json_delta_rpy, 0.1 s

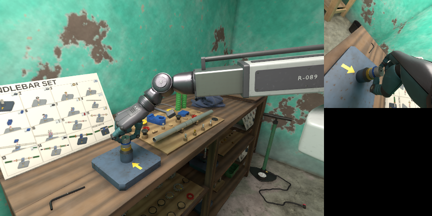R 484 562 95, 28 11 -95, -9 99 9, 9, tips 16 27 104, 17 69 105, 6 33 77, -8 29 69, -17 31 62. Base. Camera -53 769 433, 78 -51 -36, -55 -84 2

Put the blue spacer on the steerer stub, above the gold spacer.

{"arm": {"grip": 0.00, "thumb": {"thumb_x": -0.7, "thumb_y": -1.5, "thumb_z": 0.5}, "index": {"index_x": -0.5, "index_y": 2.5, "index_z": 1.0}, "middle": {"middle_x": -0.6, "middle_y": 0.0, "middle_z": 1.2}}}
